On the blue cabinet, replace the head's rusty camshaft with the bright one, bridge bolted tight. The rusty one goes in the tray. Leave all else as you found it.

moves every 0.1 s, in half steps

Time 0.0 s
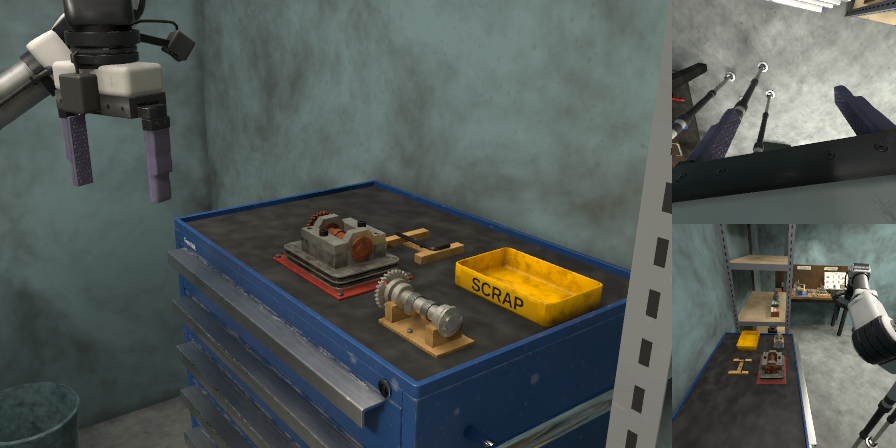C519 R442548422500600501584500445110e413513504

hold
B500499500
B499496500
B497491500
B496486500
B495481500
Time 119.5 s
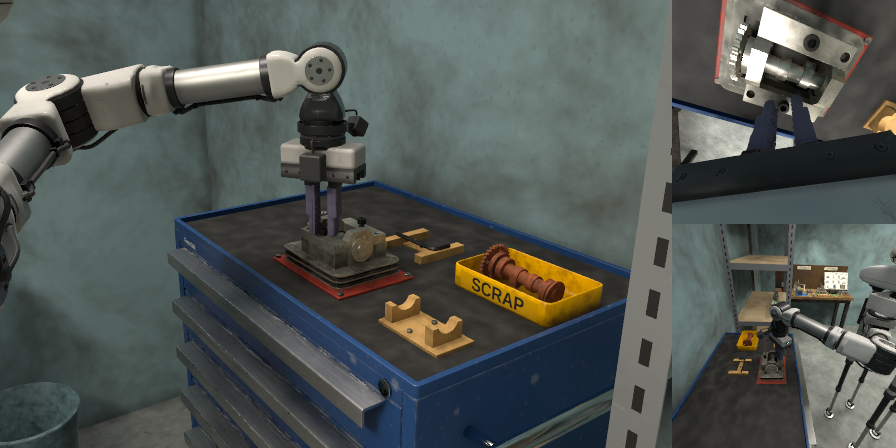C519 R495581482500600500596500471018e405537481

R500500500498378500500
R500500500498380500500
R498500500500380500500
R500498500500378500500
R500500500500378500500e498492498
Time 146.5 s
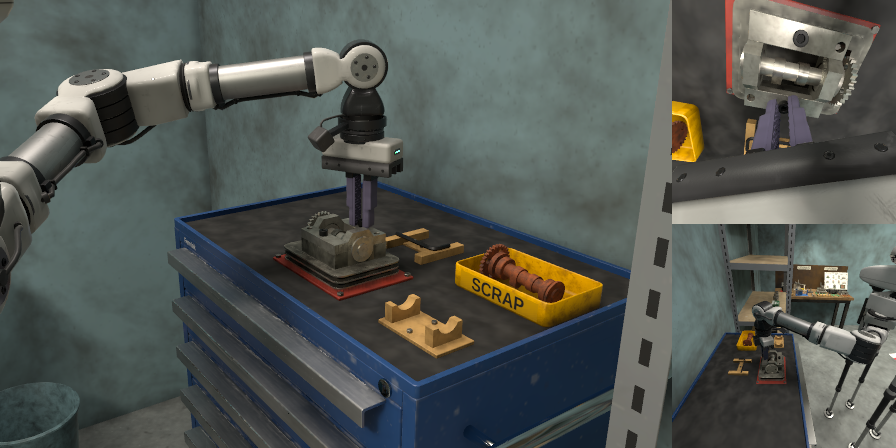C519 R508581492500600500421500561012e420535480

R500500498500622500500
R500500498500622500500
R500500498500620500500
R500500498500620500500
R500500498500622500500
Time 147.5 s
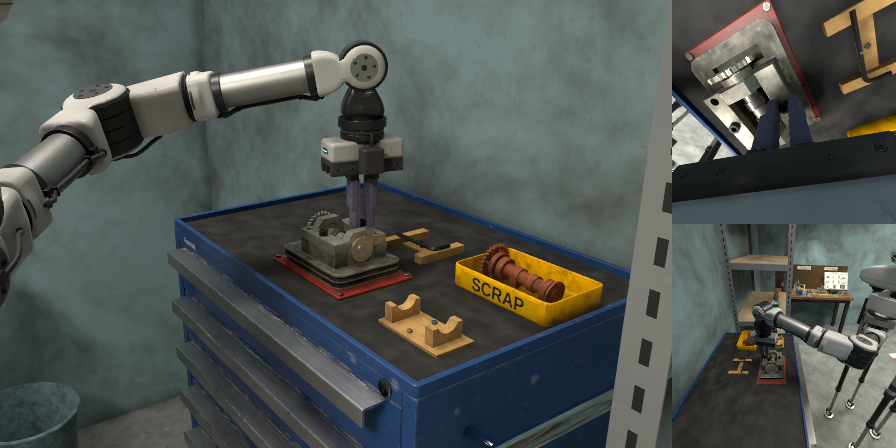C519 R508581492500600500597500524012e420540481

R500500498500622500500
R500500498500620500500e502502500
R500500498500620500500e496486497
R500500498500622500510
R500500498500622500507
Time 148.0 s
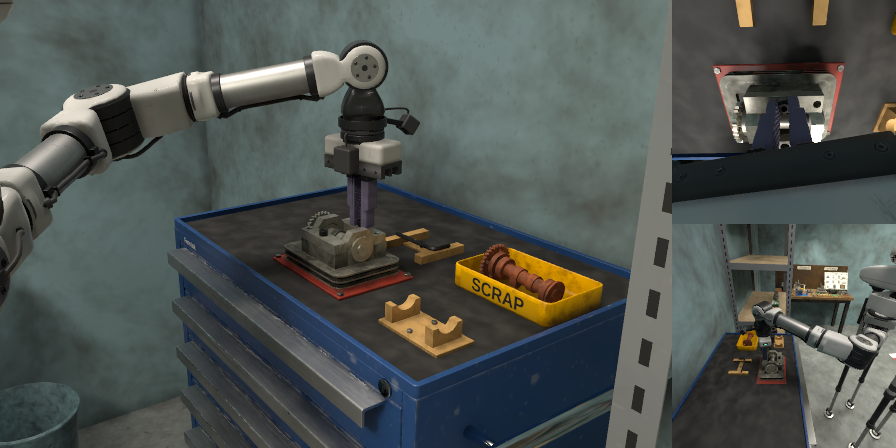C519 R508581492500600500572500430012e421540481

R500500498500604500500
R500500498500522500500
R500500498500432500500
R500500500500388500500
R500500502498380500500
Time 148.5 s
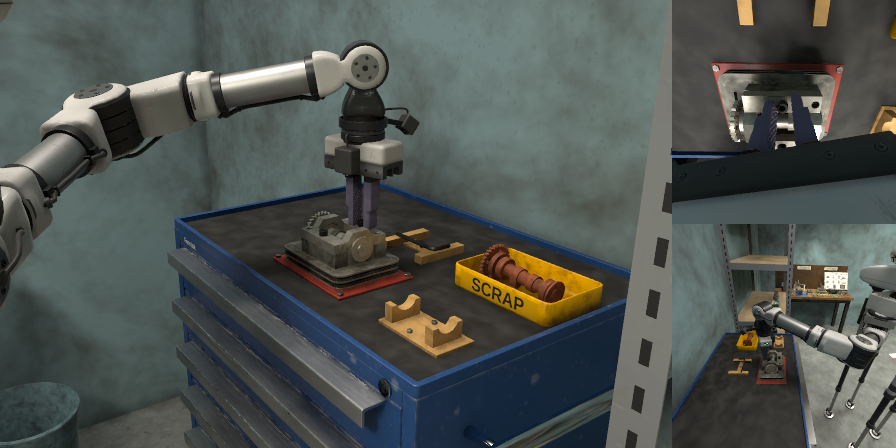C519 R509581491500600500581500441019e421540481

R500500502500378500500
R500500500500378500500
R500500498500378500500
R500500500500378500500
R500500500500380500500
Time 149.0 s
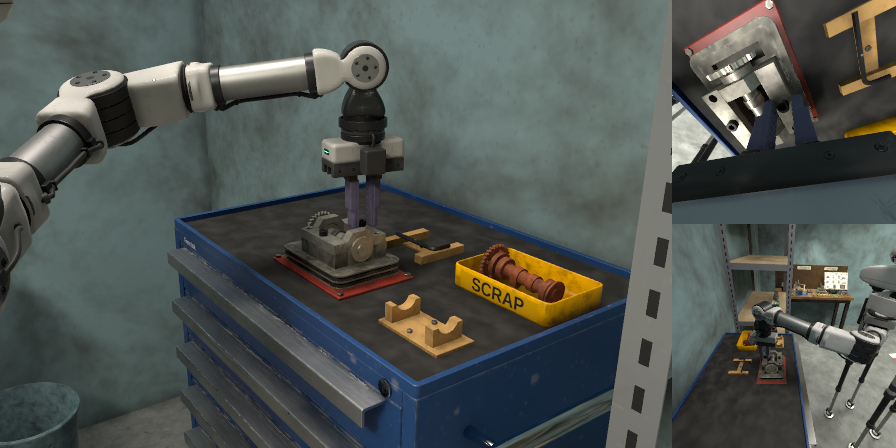C519 R509581492500600500588500548019e420536480

R500500502500380500500
R500500500500378500500
R500498500498378500500
R500498500500380500500
R500500500500380500500
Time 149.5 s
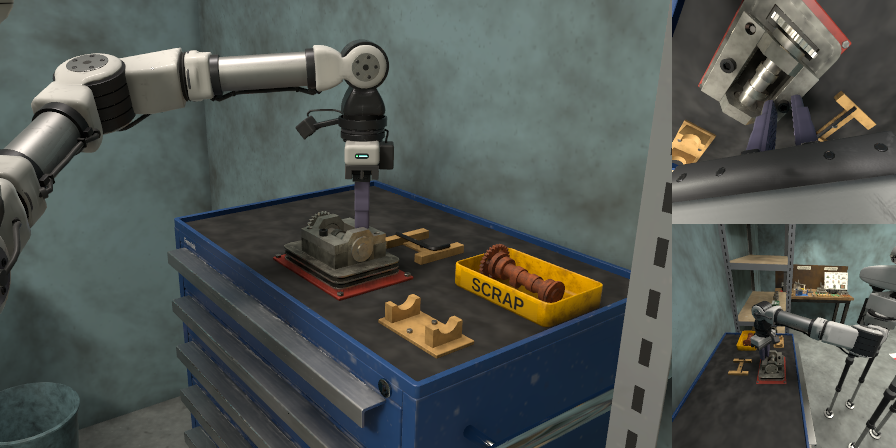C519 R509581492499600500495500600019e420530478

R500500498500380500500
R500500500500378500500e500494498
R500500500500378500500
R500500500500380500500e497508504
R500498500500380500500
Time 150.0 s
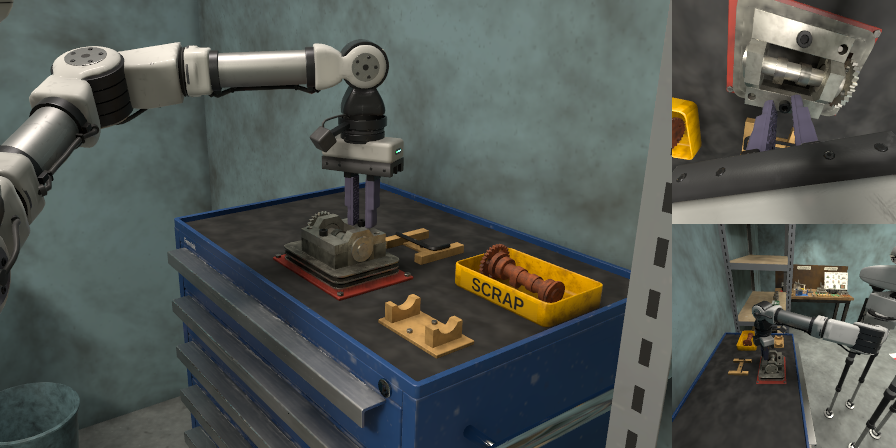C519 R509581491500600500408500539019e419528477

R500502500500380500500e498494498
R500500500500378500500e498506502
R500500500500378500500
R500500502500380500500e500500500
R500500500500380500500e502504502
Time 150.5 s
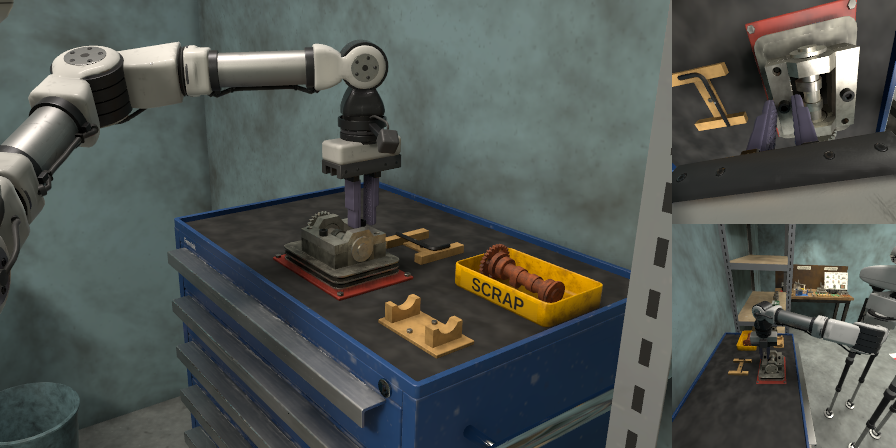C519 R509581492500600500425500434019e419528477

R500500500498378500500
R500500500498386500482
R500500500500428500500
hold
R500500500
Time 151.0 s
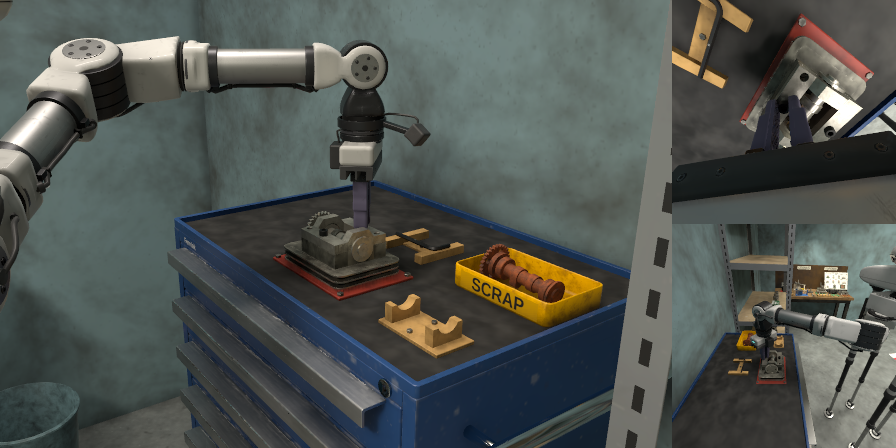C519 R508581492500600500481500402012e419526476

hold
hold
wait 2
R500500500500550500500
R500500500500598500500
R500500500500618500500
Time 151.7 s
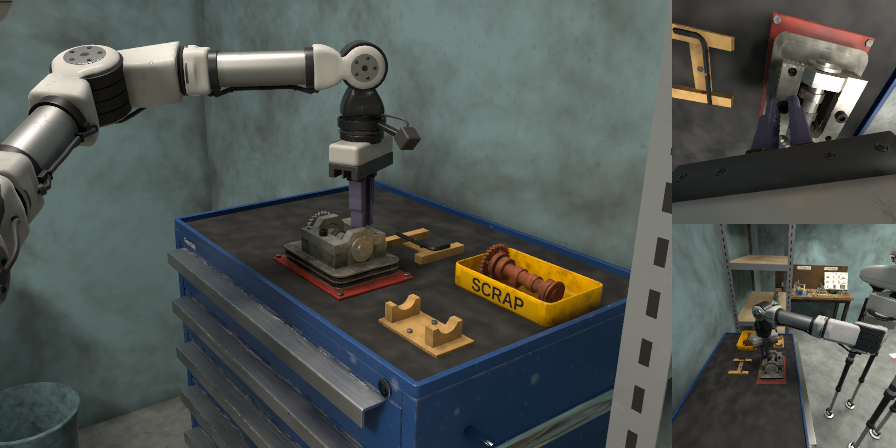C519 R508581492500600500439500421012e419528477

R500500500500620500500
R500500498500620500500e502528509
R500500498500620500500
R500500498500620500500
R500500500500620500500
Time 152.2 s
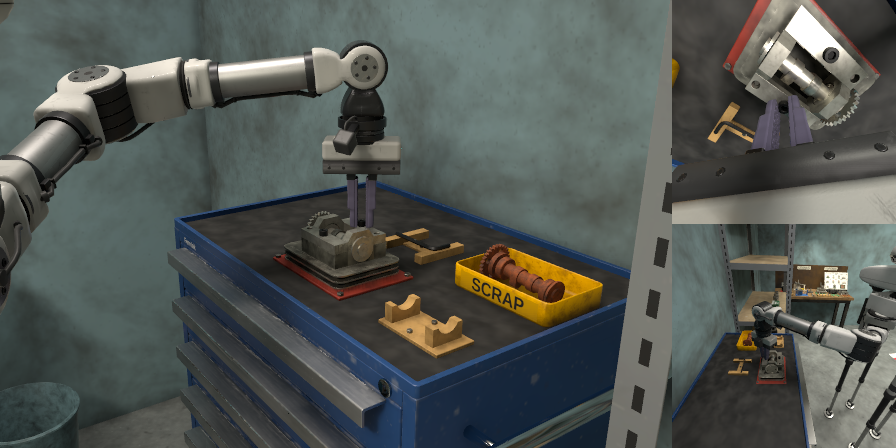C519 R508582492500600500402500520012e420534479

R500500500500620500500
R500500498500620500500
R500500498500620498500
R500500498500620498500
R500500498500620500500
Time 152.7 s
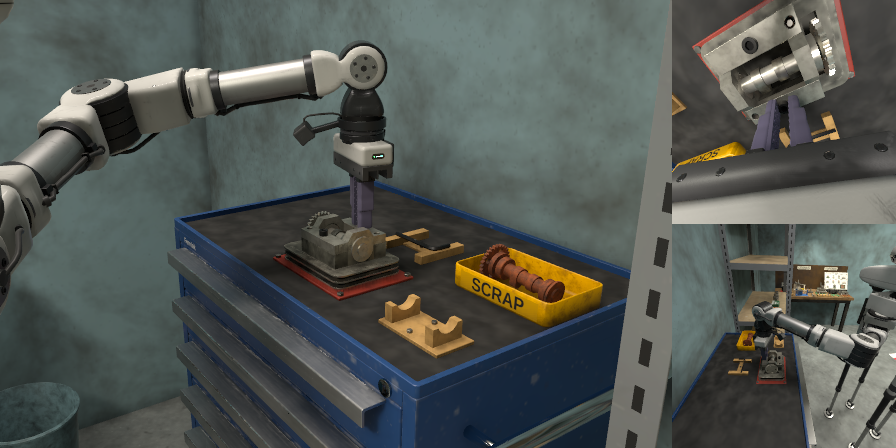C519 R508582492500600500474500597012e420539480

R500500498500620500500
R500500498500622500500
R500500498500622500500
R500500498500620500500e500492498
R500500498500620500500
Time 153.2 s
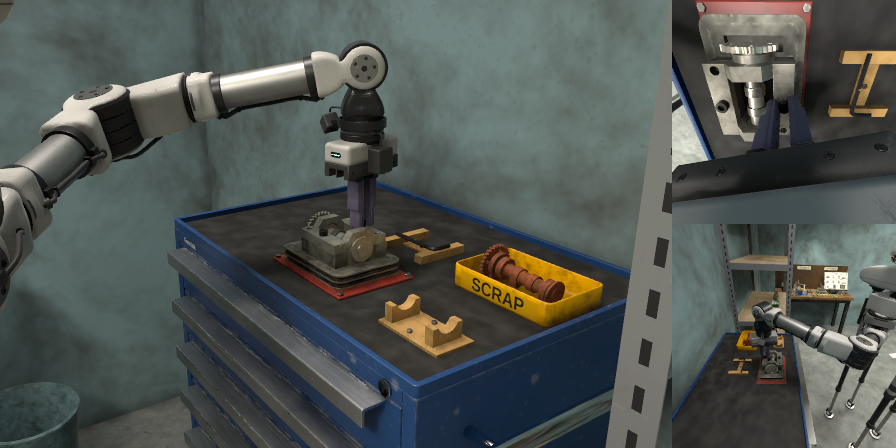C519 R508582492500600500576500565012e420541481

R500500498500620500500
R500500498500620500500
R500500498500620498500
R500500498500620498500e496490499
R500500498500620500500
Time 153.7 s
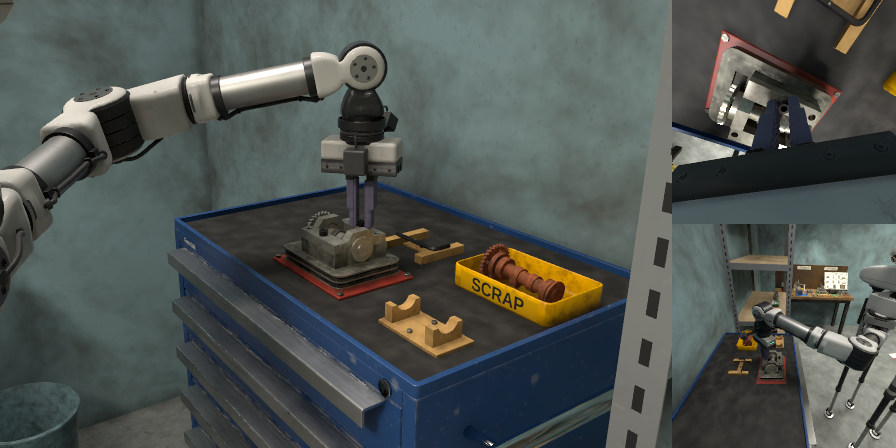C519 R508582492500600500592500461012e420541481

R500500498500620500510
R500500498500620500506
R500500498500604500500
R500500498500522500500
R500500500500432500500
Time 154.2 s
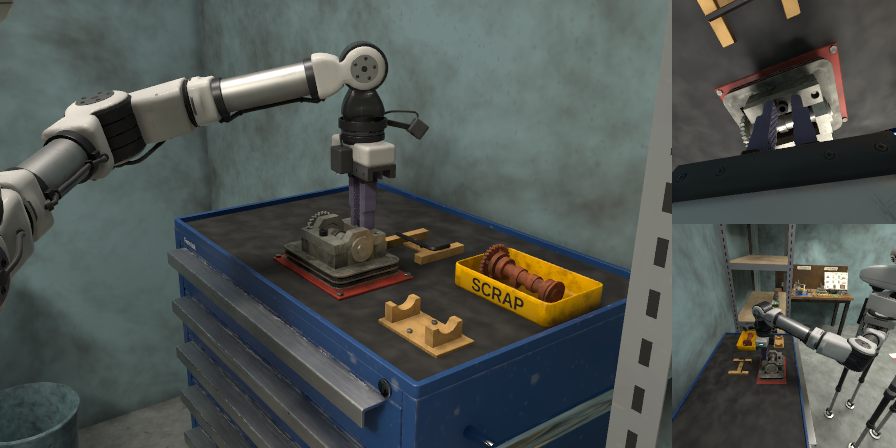C519 R509582491500600500552500414018e421543481

R500500502500388500500
R500500502500380500500
R500500500498378500500
R500500500498378500500
R500500500500378500500
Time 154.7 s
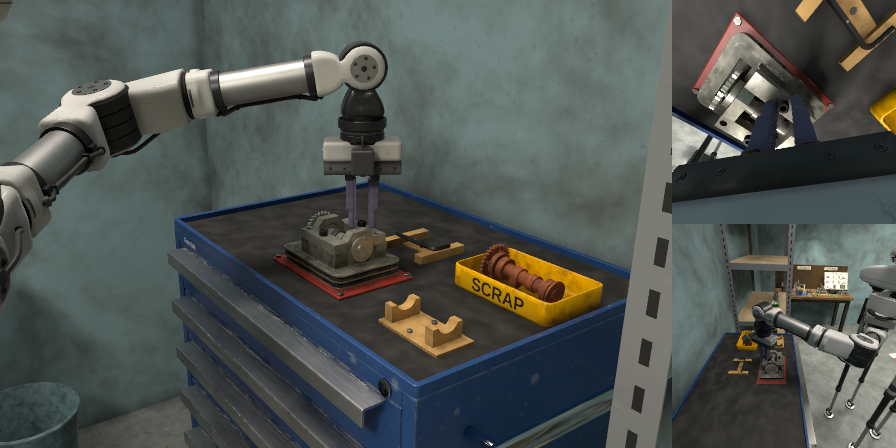C519 R509582492500600500600500509018e420539480

R500500500500380500500
R500500500500380500500
R500500500498378500500
R500500500498378500500
R500500500500380500500e498472491
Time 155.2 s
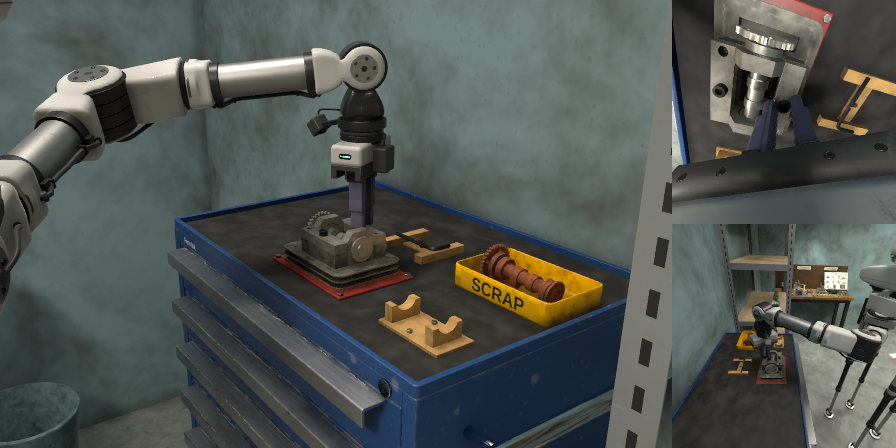C519 R509582492500600500535500594018e419534479

R500500500500380500500
R500500500500378500500
R500500500500378500500
R500500500498380500500e500492498
R500500500498380500500e500502502
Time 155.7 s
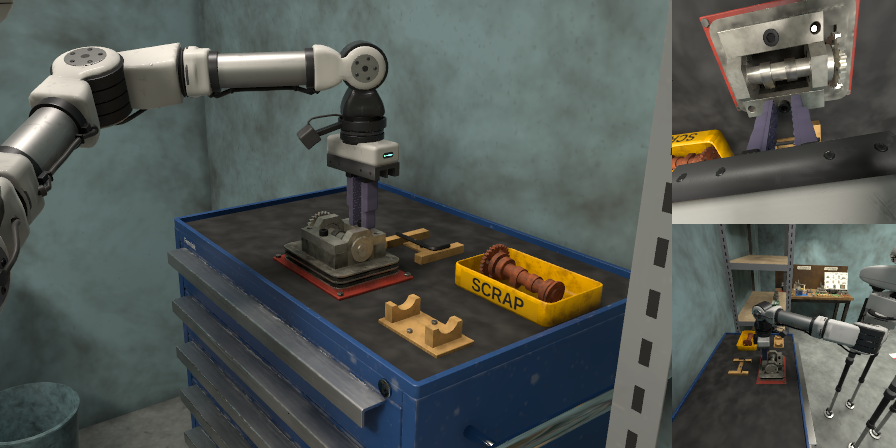C519 R509582492500600500431500572018e419528477

R500500500500378500500
R500500500500378500500e500500500
R500500498500380500500e500506502
R500502500498380500500
R500500500500380500500e504502501
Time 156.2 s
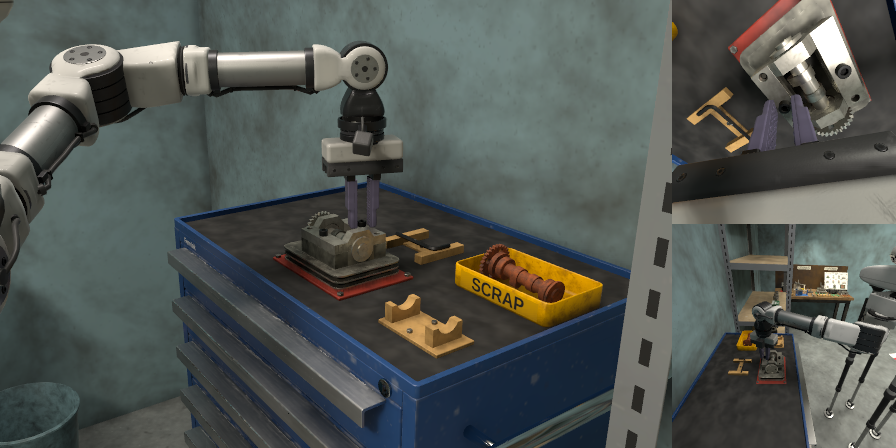C519 R509582492500600500405500469018e419528477

R500500500500378502500
R500500500498378500482
R500500500500378500500e500480492
R498500500500396500500
R500500500500480500500
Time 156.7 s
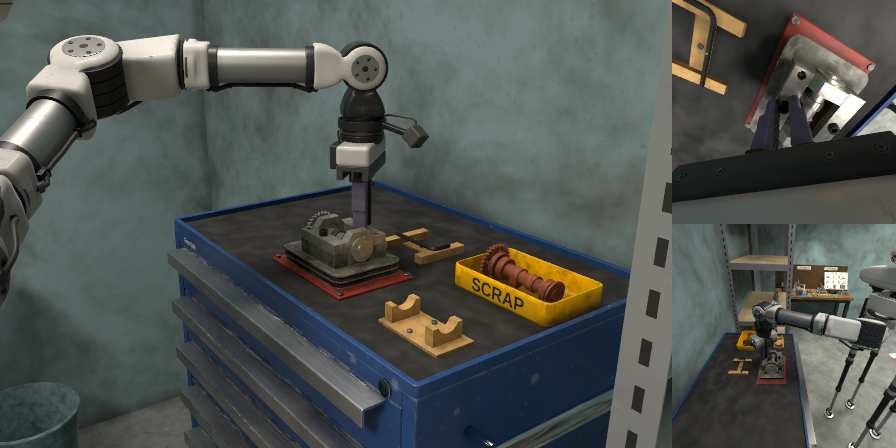C519 R509582492500600500474500404012e419525476

R500500500500568500500
R500500500500612500500
R500500500500620500500
R500500500500622500500
R500500500500622500500
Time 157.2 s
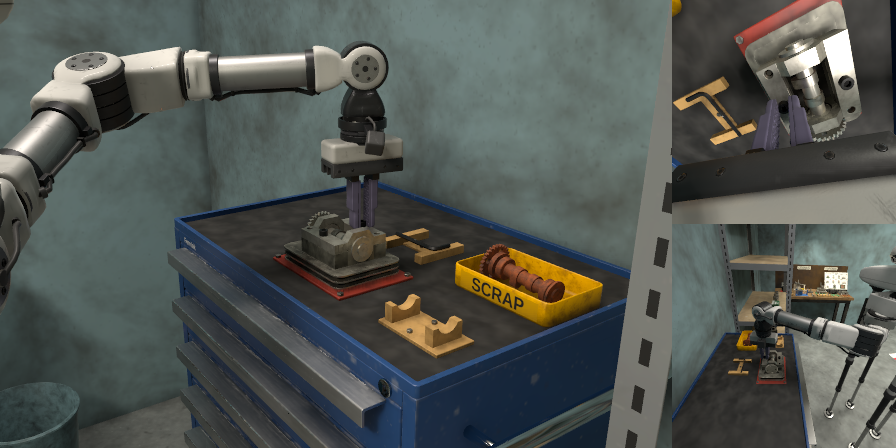C519 R508582492500600500404500473012e419530478

R500500500500622500500
R500500500500620498500
R500500500500620498500
R500500500500622500500
R502500500500622500500
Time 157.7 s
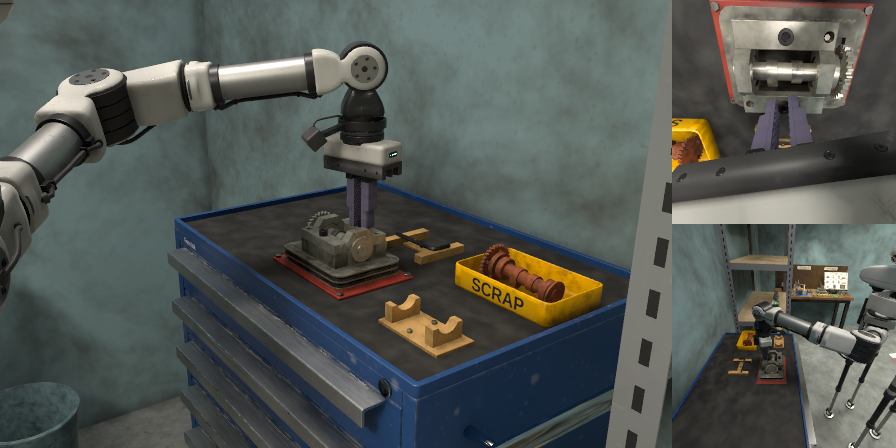C519 R508582492500600500434500575012e420535479

R502500498500622500500
R502500498500620500500
R502500498500620500500
R502500498500622500500
R502500498500622500500
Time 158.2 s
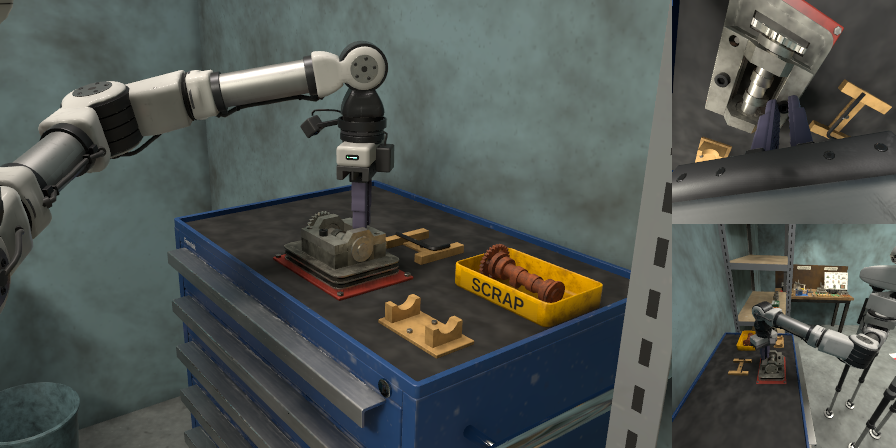C519 R508582492500600500538500592012e420540480

R502500498500622500500
R500500498500622500500e498506502
R500500500500622500500e496494499
R500500500500622500500
R500500500500622500500
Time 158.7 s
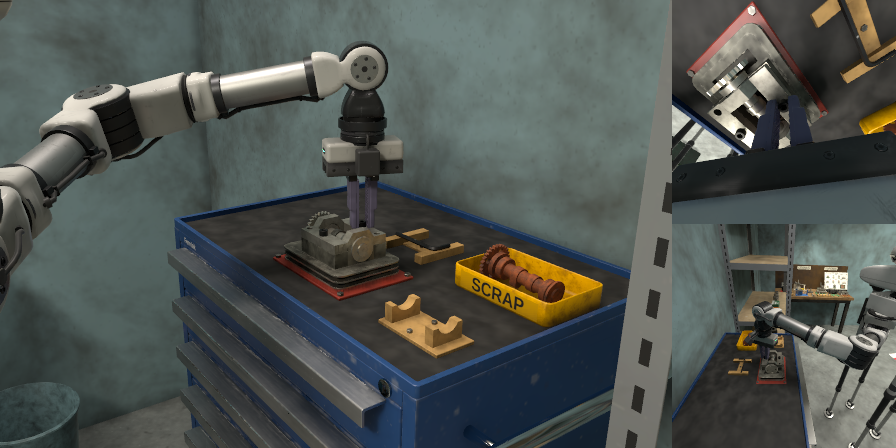C519 R508582492500600500600500506012e420541481

R500500500500624500500
R502500500500624500500e498502500
R502500500500622500500e499484496
R502500500500622500500
R500500500500614500510
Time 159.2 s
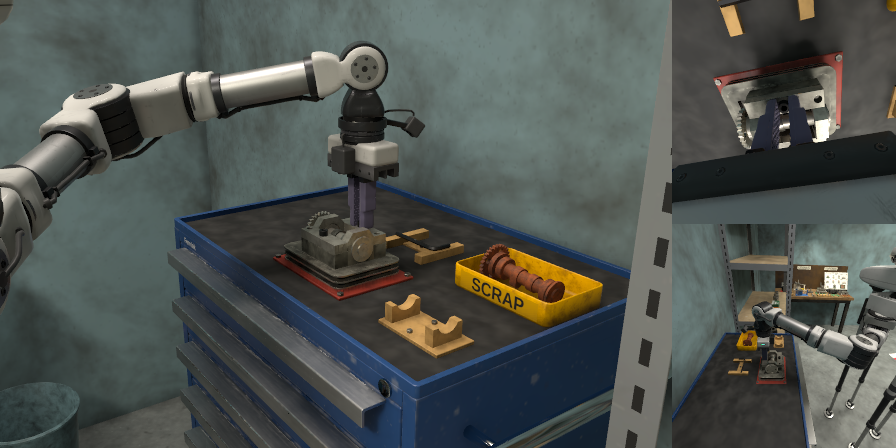C519 R508582492500600500558500419012e420540481

R500500498500574500500
R500500498
hold
hold
hold
R502482502500498498500
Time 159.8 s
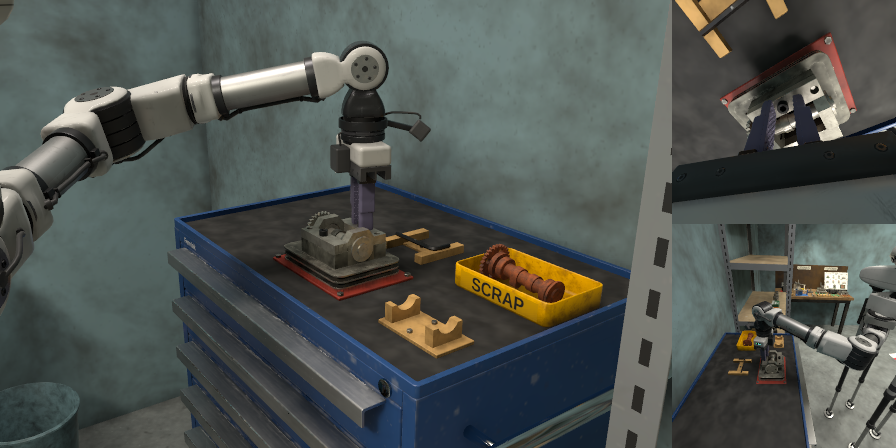C519 R509581492500600500529500404022e421541481

R505466505500490498495
R512466513501466494500
R522478525504440491500
R532492535504416489500
R539502540503400484500
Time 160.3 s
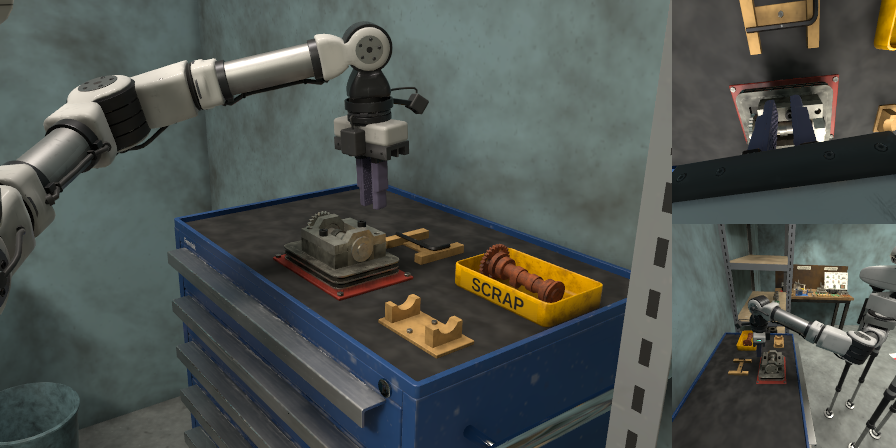C519 R514575498506600504572498431017e423537479

R541508543500392480500
R539512542496390477500
R535520538495392475500
R531524531493398474500
R522526521491412476500
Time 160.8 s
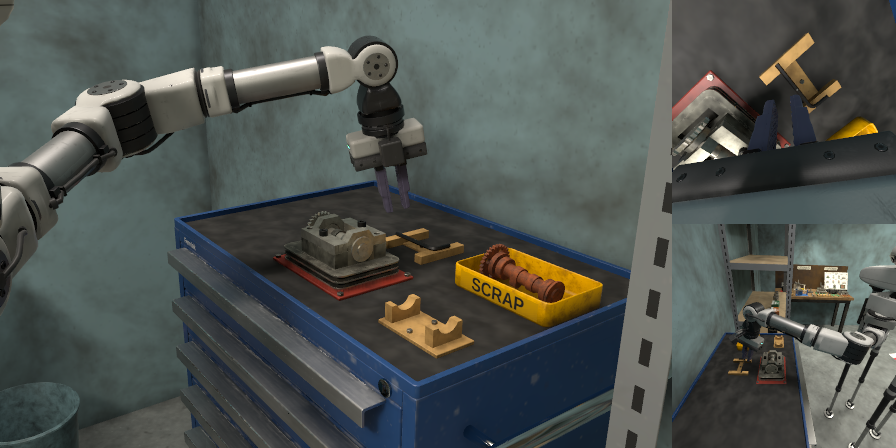C519 R524580507520597513595478521017e425539479

R516526513492428480500
R509522508493450486500
R505516503496468491500
R502508502499484494500
R500502500
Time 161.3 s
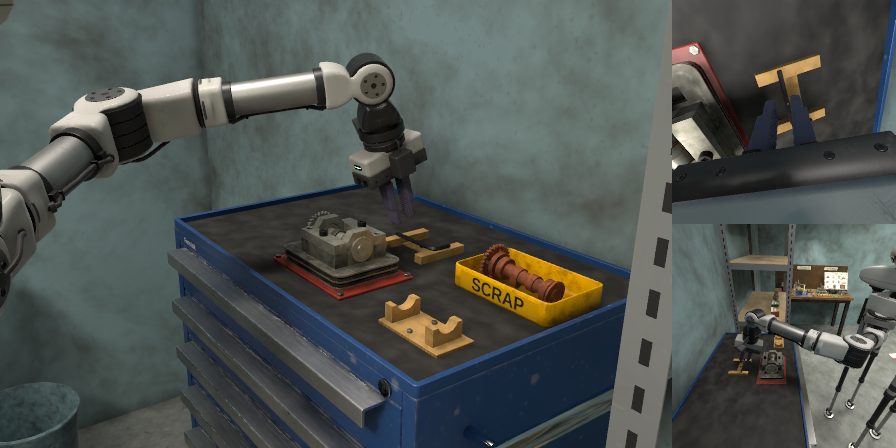C519 R525584509525595517580470553017e424541480

hold
hold
R504514503
R507530505
R511542508
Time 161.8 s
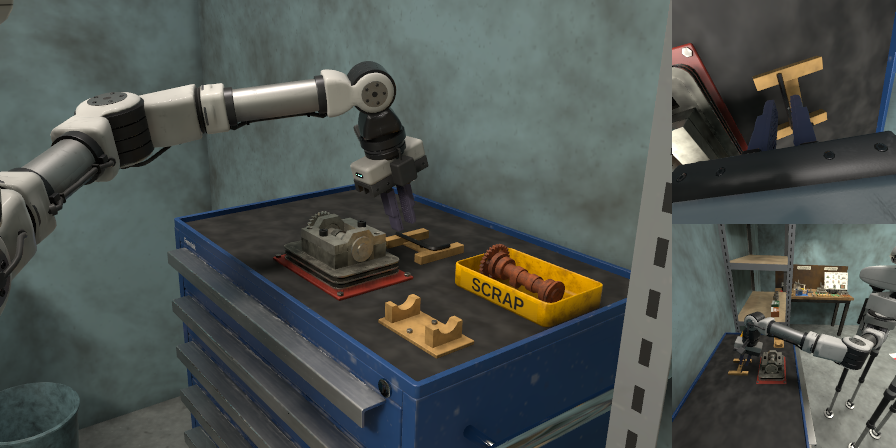C519 R526587509525595517580470553017e424543481

R513544509
R511536506
R507528504
hold
R500504500
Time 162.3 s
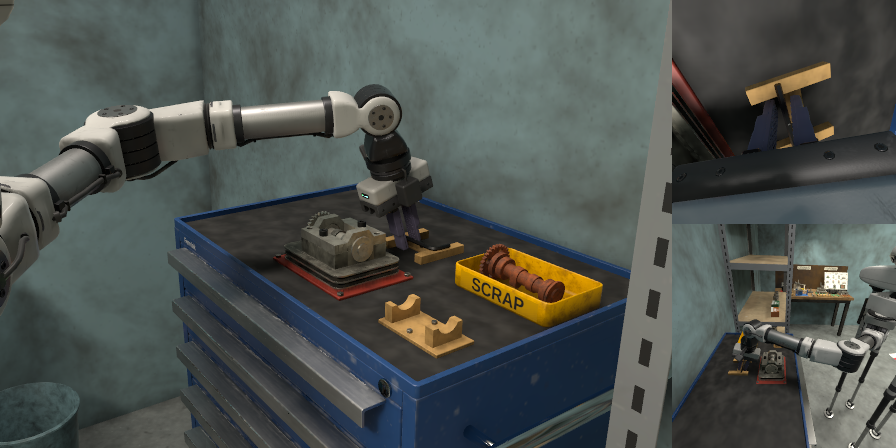C519 R529596511525596516580470552017e426547481

hold
R500500500500500500483
hold
hold
hold
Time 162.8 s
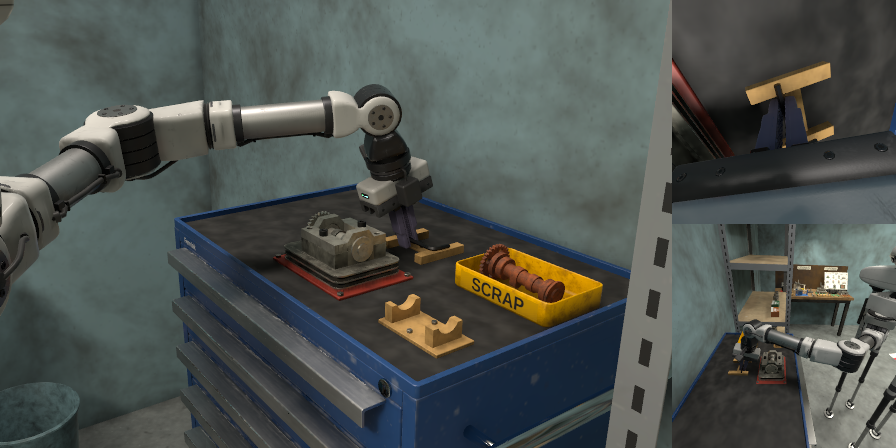C519 R529596511525595516580470553005e426547481

hold
hold
hold
hold
R500482502
R500462500500500502500
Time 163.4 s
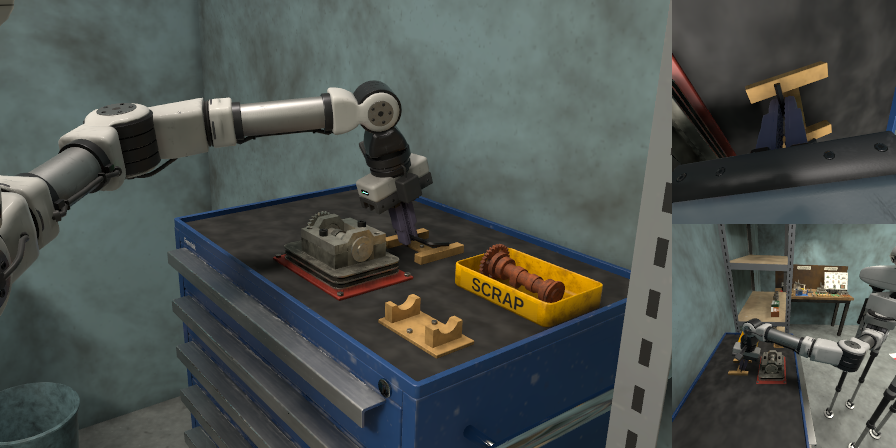C519 R529593511525596516580470553005e426547481

R498440498503504507500
R495430497507510514500
R493438495512518521500
R493456495513522525500
R491468494515522525500
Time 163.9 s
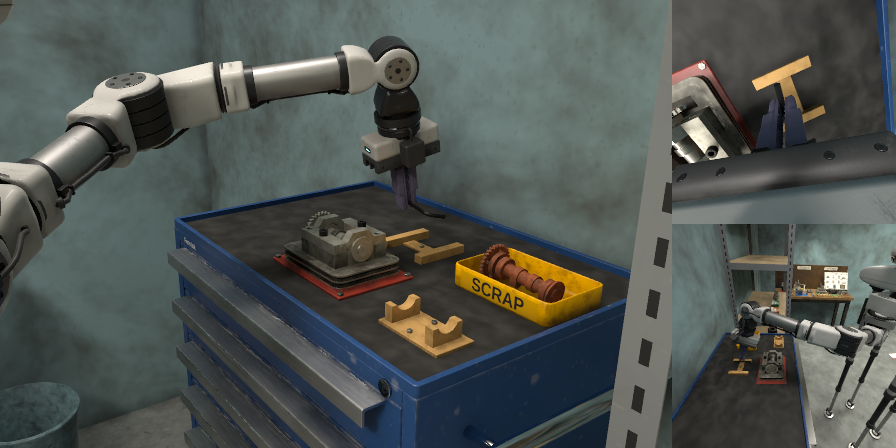C519 R527579510512597522590480539005e432536477

R491474494515522527500
R491476494513522529500
R491478494511522529500
R491480494511522529500
R491480494511522529500
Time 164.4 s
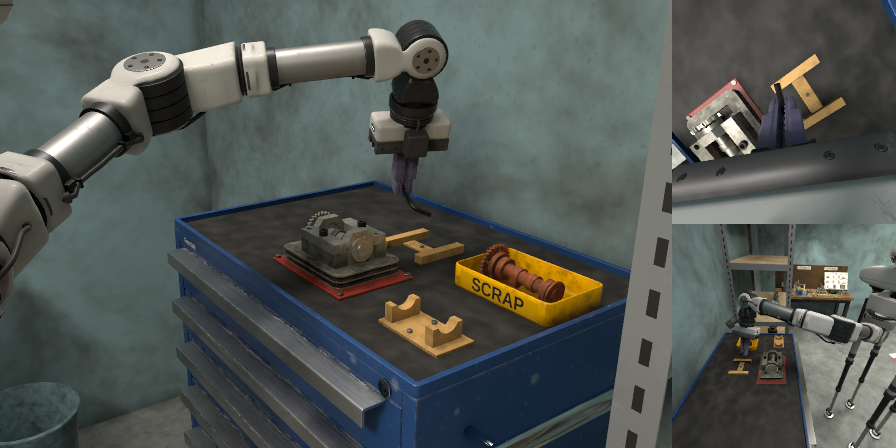C519 R524572508492594533598502517005e440530472

R491482492508522530500
R491482492508520530500
R491484494506520530500
R491486494506520532500
R491486494506520532500
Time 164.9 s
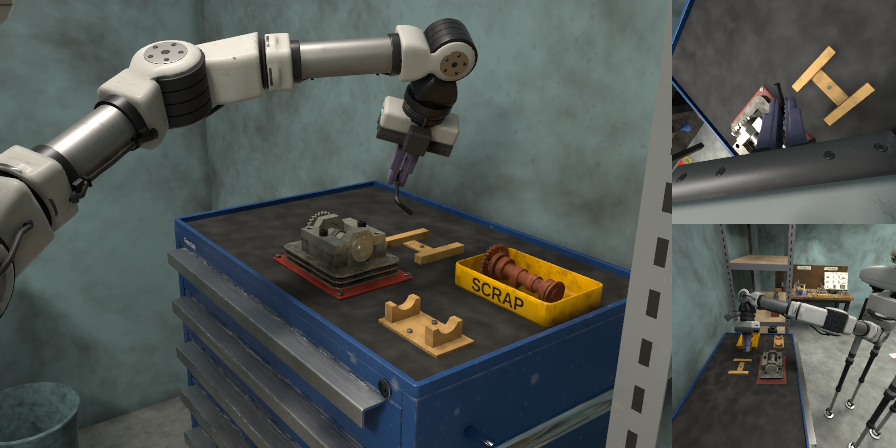C519 R522568506473587542595530499005e448526467

R493488495504520531500
R493492496502518533500
R493492496502518533500
R493494495502518533500
R493496496501518535500
